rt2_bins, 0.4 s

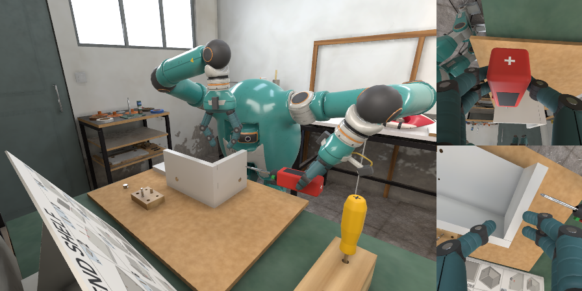R 468 100 188, -1 3 -100, -27 96 3, 35, tips 0 -27 146, 12 26 147, -12 25 147. L 455 334 116, -9 -51 -86, 99 -16 0, 35, tips 0 25 144, 12 -27 146, -12 -27 146. Base. Camera 1002 434 391, -80 -51 -32, -54 84 -3

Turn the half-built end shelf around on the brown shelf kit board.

0 145 105 135 127 128 212 183 128 128 128 128 128 128 128 128 128 128 128 128 128 128 128 214 128 128 128 128 128 128 128 128 128 128 128 128
